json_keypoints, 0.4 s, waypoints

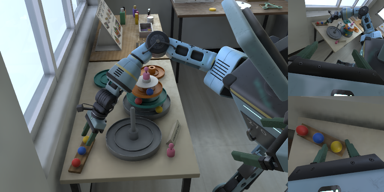R 677 -441 816, 53 0 -85, -1 -100 0, 56. L 414 151 1211, 13 -85 -52, -94 -27 20, 110. Base. Camera 828 431 1649, -36 -73 -58, -89 46 -1
{"right": {"points": [613.5, -440.3, 918.0, 677.2, -402.7, 816.1, 676.6, -478.9, 816.0]}, "left": {"points": [398.2, 252.8, 1273.5, 353.0, 133.8, 1224.3, 475.6, 168.9, 1198.6]}, "base": [0.0, 0.0, 0.000]}

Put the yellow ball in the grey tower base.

{"right": {"points": [613.8, -439.6, 914.6, 677.8, -405.5, 812.8, 676.7, -475.7, 812.7]}, "left": {"points": [397.8, 252.7, 1273.3, 352.5, 133.7, 1224.2, 475.1, 168.7, 1198.6]}, "base": [-0.1, -0.1, 0.000]}
